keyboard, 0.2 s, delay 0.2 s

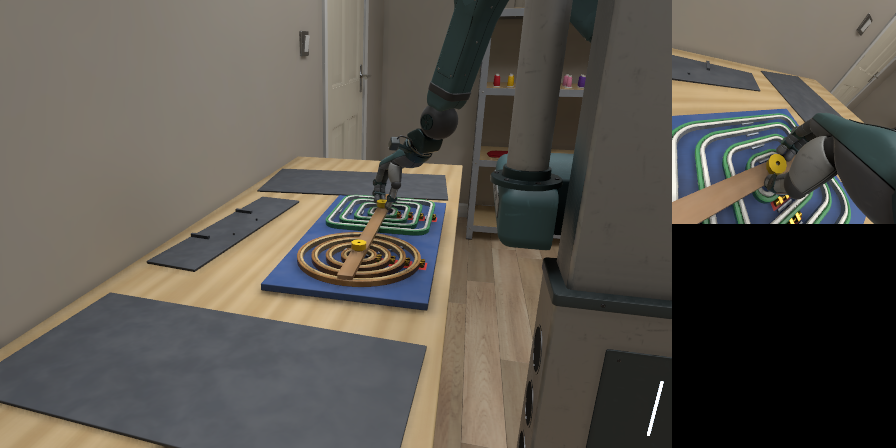R 111 348 1127, -22 97 -7, -35 -1 94, 33, tips 15 23 125, 21 71 126, 4 70 124. Base. Camera 400, 0 34 94, 100 0 0

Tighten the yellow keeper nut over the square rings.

> r7 s1 e1
